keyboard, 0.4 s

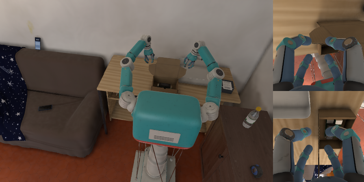R 468 917 1298, -24 97 4, -80 -17 -58, 40, tips 0 -27 123, 26 0 123, 0 26 123, -26 0 123. L 143 917 1362, 23 97 -4, 80 -16 58, 39, tips 0 26 123, 26 0 123, 0 -26 123, -27 0 123. Base. Camera 1155, 2 69 72, 100 -2 0

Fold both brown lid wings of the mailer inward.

R> a3 f14 x10 thumb 0 5 0 index -5 0 0 middle 0 -5 0 ring 5 0 0 L> d3 f14 s2 x9 thumb 0 -4 0 index -4 0 0 middle 0 6 0 ring 5 0 0
